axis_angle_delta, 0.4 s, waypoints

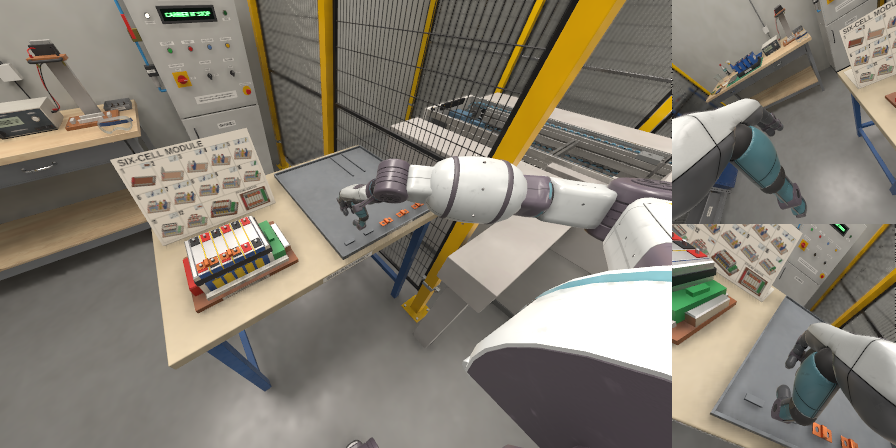R 615 -333 89, 3 0 -100, 100 7 3, 19, tips 24 31 133, 25 86 135, 9 54 93. L 456 519 330, 1 -1 -100, -94 -34 -1, 119, tips 21 14 152, 30 -130 154, 6 -130 154. Base. Head -28 46. Camera 168 -38 618, 61 -33 -72, -47 -88 0

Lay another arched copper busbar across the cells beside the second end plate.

right position: -1.0 -15.5 -5.5; rotation: 0.13 0.00 0.99 1.0; gripper: 1.9; thumb: 0.0 0.0 0.0; index: 0.0 0.0 0.0; middle: 0.0 0.0 0.0
left position: 0.0 0.0 0.0; rotation: 0.83 0.53 0.15 0.1; thumb: 0.0 0.0 0.0; middle: 0.0 0.0 0.0
base: 0.0 0.0 0.0
